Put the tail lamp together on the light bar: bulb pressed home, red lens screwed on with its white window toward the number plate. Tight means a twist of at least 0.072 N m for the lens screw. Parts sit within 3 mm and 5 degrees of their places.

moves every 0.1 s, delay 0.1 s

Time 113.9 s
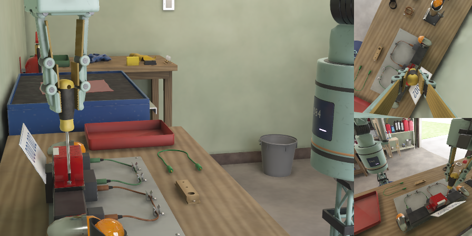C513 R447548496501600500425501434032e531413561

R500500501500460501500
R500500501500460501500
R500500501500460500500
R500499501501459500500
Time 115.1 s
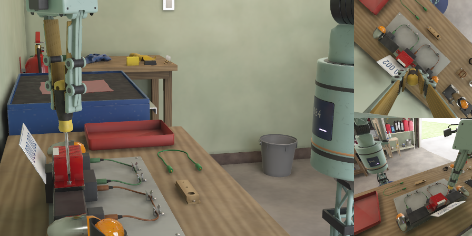C513 R446548497500600500584500445032e531412561

R499500500500459500500
R499500500500459500500
R500500500500460500500
R500499500500460500500
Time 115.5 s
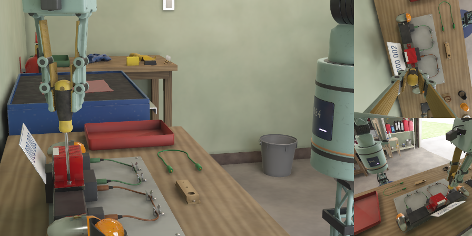C513 R446548497500600500600500503032e531413561

R500502499500467501500
R500507499500482500500
R500509500500503500500
R499505501500523500500
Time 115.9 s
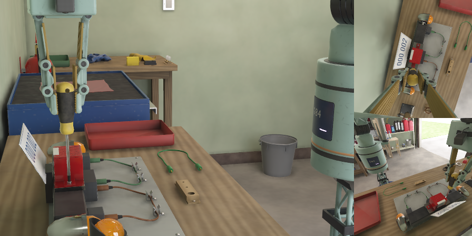C513 R446549497500600500596500529032e531413561

R500505501500536500500
R500505501501541501500
R501505500501542501500
R501505500501542501500
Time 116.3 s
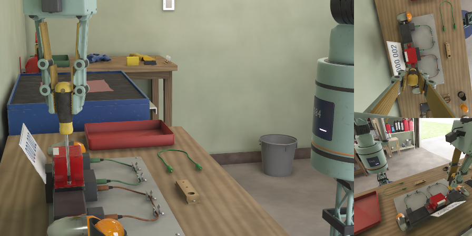C513 R446549497500600500597500474032e531413561

R500505501500542500500
R500505501500542500500
R500505501500542500500
R500505500501543500500
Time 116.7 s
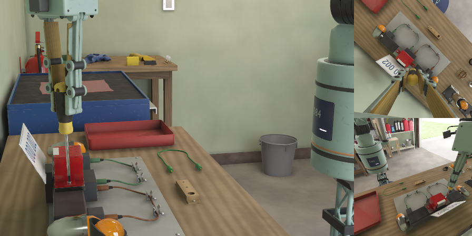C513 R446549497500600500565500424032e531413561

R500505500501544500500
R501505500501543500500
R501505500500543500500
R501505500500543500500
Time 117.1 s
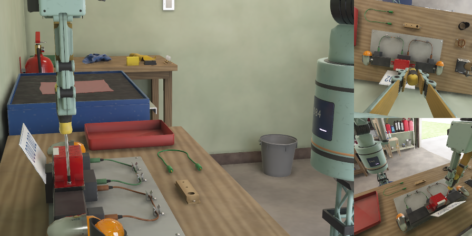C513 R447549497500600500508500400032e531412561

R500505500500543499500
R500505499500542499500
R500505500500542500500
R500505499500542500500
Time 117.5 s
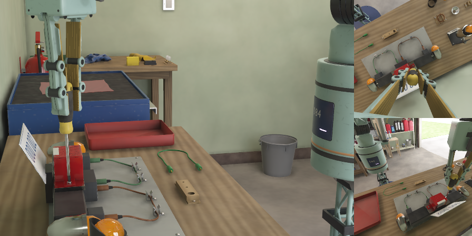C513 R447549497500600500449500414032e531412561

R500505499500542499500
R500505499500541499500
R500505499500541500500
R500505500500529500500
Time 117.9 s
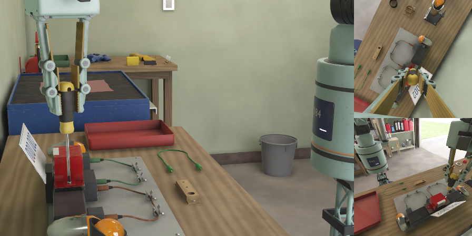C513 R447549496500600500410500457032e531413561

R500505500
hold
hold
R500503500
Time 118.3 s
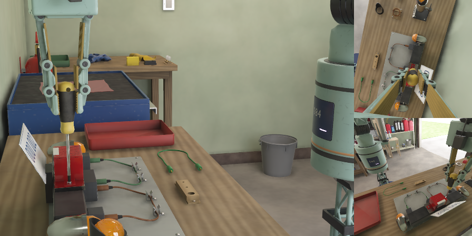C513 R447549496500600500406500466032e531413561

R500501500
R500497500500499500500
R500492501500495500500
R499487503500487500500
R498485504500479500500
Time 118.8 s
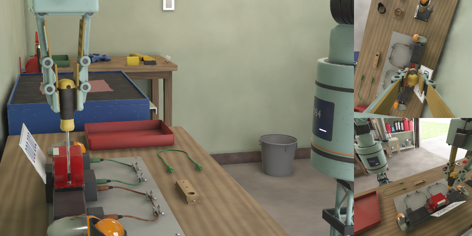C513 R447546497500600500409499458032e532411562

R498486505500473500500
R499486506500469501500
R499486506500466501500
R498486507500465501500
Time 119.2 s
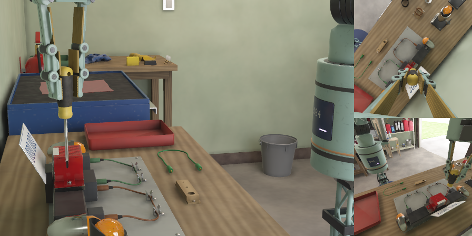C513 R446540499499600499437498422032e533407565

R498488507500466501500
R498488507500466501500
R498486507501465502500
R498486507501465502500
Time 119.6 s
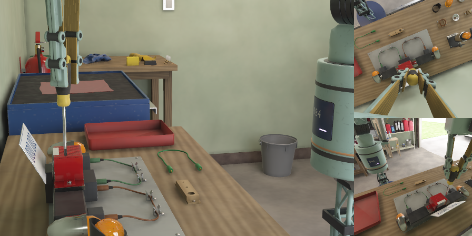C513 R445535502497600498484497401032e535403568

R498489508501466502500
R497491509501466502500
R497494511501465501500
R497496512502465501500
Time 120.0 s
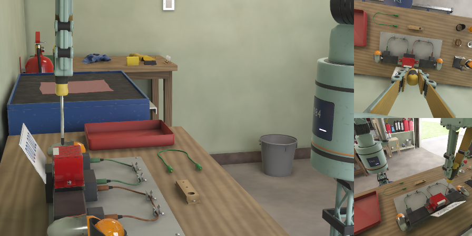C513 R444531506496600497534499406032e536399571

R496499513502465501500
R496500514502466501500
R496500515502466501500
R496500515502465501500
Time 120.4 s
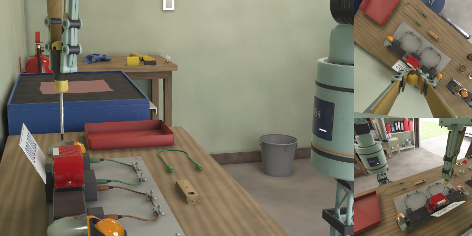C513 R443531512496600497576501435032e536398574

R497500515502465501500
R496500515503465501500
R496501515503463501500
R496504514503462500500
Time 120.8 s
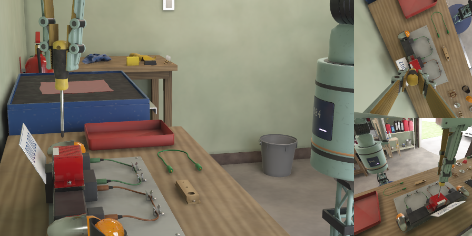C513 R441531518496600498598504483032e535396577

R496508513502461500500
R497510512502460500500
R498512512502459500500
R497513511502460500500
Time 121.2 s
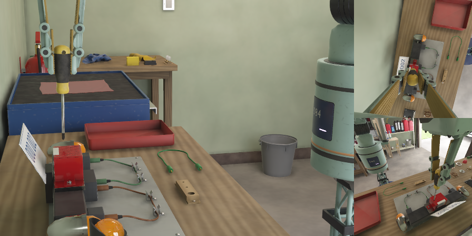C513 R440535523497600499591503541032e533397579

R497513510502460500500
R498514508502460499500
R499514506502460499500
R499515503501462499500
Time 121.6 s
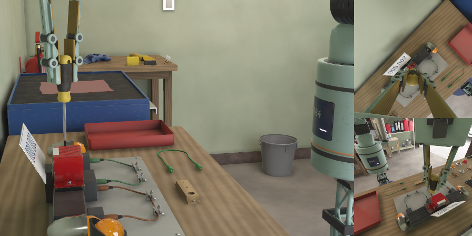C513 R439541527499600500552501585032e530400580

R500512502501467499500
R500509501500475500500
R500506500500484500500
R500503500500493500500
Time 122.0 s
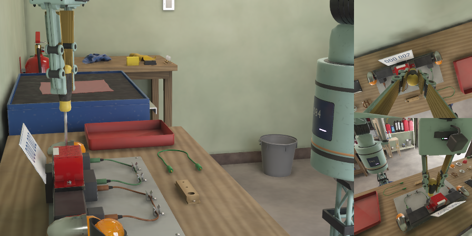C513 R439545528499600500517500599032e528402579

R500501499500498500500
hold
R500500500500499500500
hold
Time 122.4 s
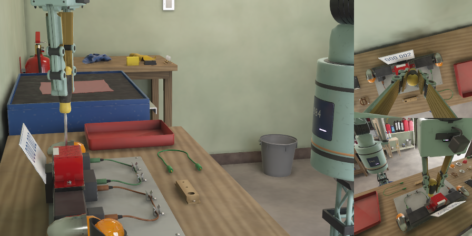C513 R439546527499600500514500599032e528403579

hold
hold
R500501500
R500502500
R500503500
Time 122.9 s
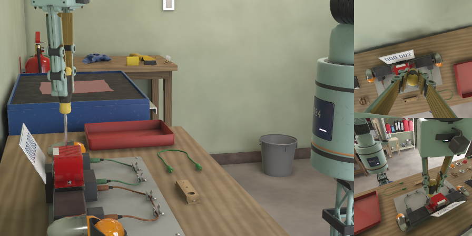C513 R439546527500600500514500599032e528403579

R500504500
R500504500
R500504500
R501503500
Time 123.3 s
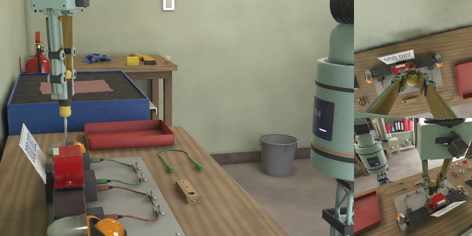C513 R439548527500600500514500599032e527404578

R500504500500503500500
R500504501500517500500
R500504501500532500500
R500503501500540500500
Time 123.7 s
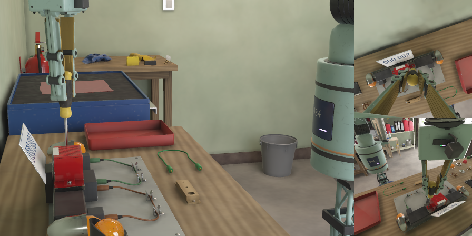C513 R439548528500600500537500593032e527404579

R500503500500542500500
R500503500500542500500
R501503500500542500500
R500503501500541500500
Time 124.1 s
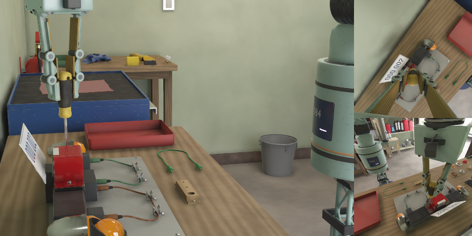C513 R439548528500600500584500555032e527404578

R500503501500541500500
R500503501500542500500
R501503500500542500500
R501503500500541500500
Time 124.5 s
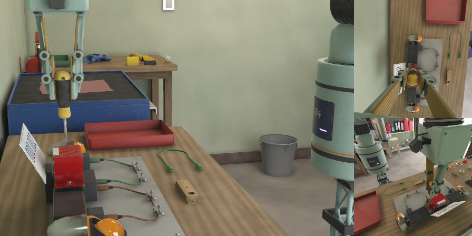C513 R439548528500600500600500497032e527404579

R501503500500542500500
R501503500500542500500
R500503500500542500500
R500503500500541500500
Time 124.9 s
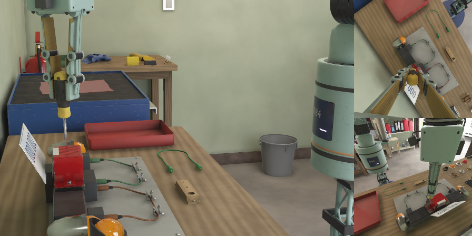C513 R439548528500600500580500440032e527404579

R500503500500541500500
R500503500500542500500
R501503499500542500500
R501503499500542501500
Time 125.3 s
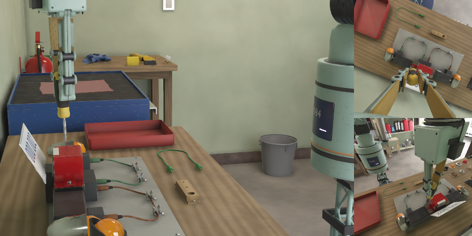C513 R439548528500600500531500405032e527404579

R501503499500542500500
R500503500500541500500
R500503500499541500500
R500503500499542500500
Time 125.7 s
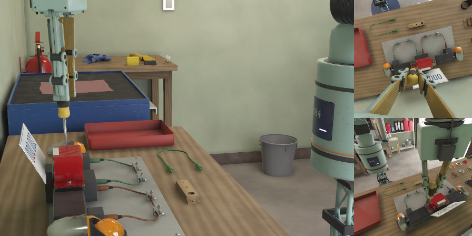C513 R440548528500600500472500404032e527404578

R500503499500542500500
R499503499500542500500
R500503500500541500500
R500503500499541500500
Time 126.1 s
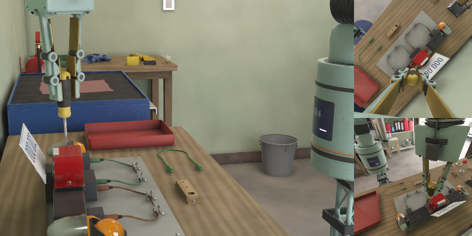C513 R439548527500600500422500438032e527404578

R499503500500542500500
R500503499500534500500
R500503500500518500500
R500503500
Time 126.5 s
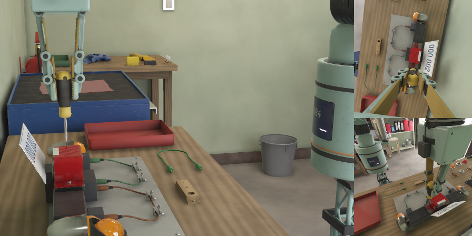C513 R439549527500600500402500479032e527404578

hold
hold
R500498500
R500494500500497500500
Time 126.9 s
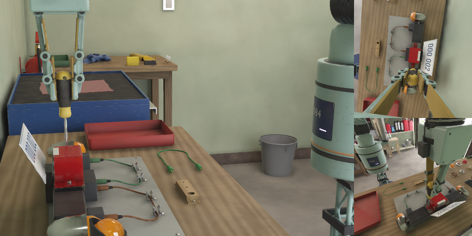C513 R439548527500600500402500479032e527404578

R500494500500483500500
R500497500500468500500
R500500500500460500500
R501500500500459500500
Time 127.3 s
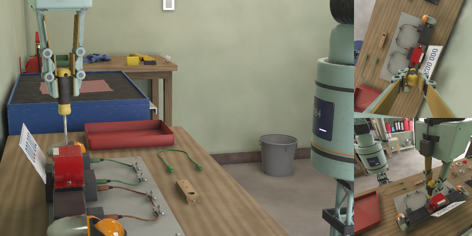C513 R439547527500600500418500443032e528403579

R501499501500460500500
R500500501500460500500
R500500501500459500500
R500500500500459500500
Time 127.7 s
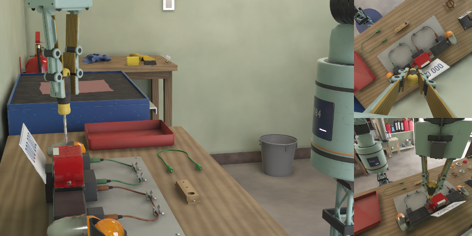C513 R439547528500600500465500406032e528403579

R500499500500459500500
R499500500500459500500
R499500501500459500500
R500500501500459500500
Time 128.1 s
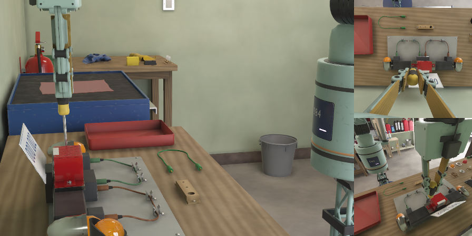C513 R439547528500600500525500403032e527403579

R500499501500459501500
R500500500500459501500
R500500500501459500500
R499500500501459500500
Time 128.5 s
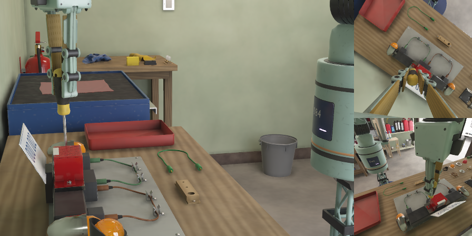C513 R439547528500600500576500435032e528403579

R499500500500459500500
R499500500500459500500
R499500500500459500500
R500500500500459500500
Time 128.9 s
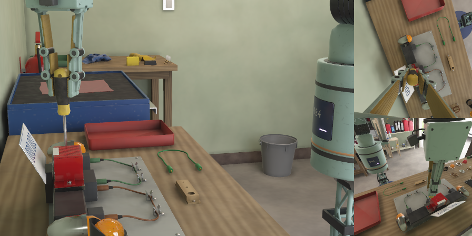C513 R439547528500600500599500490032e528403579

R500499500500459500500
R500499500500459500500
R500500499500459500500
R500500499500458500500
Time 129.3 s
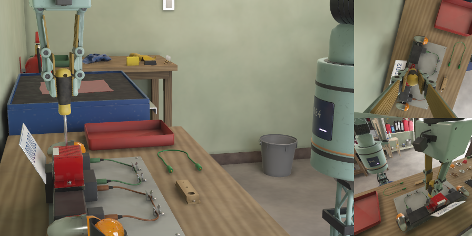C513 R439547528500600500587500549032e528403579

R499500499500459500500
R499500500500459500500
R500500500500459500500
R501499499500459500500
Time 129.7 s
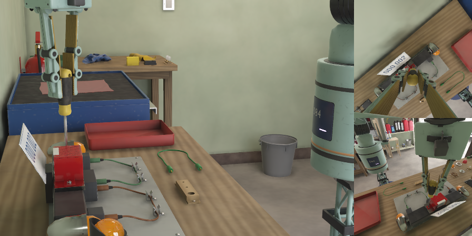C513 R439547528500600500543500590032e527403579

R500499499500459500500
R500500499500459500500
R500502500500464500500
R500505500500479500500
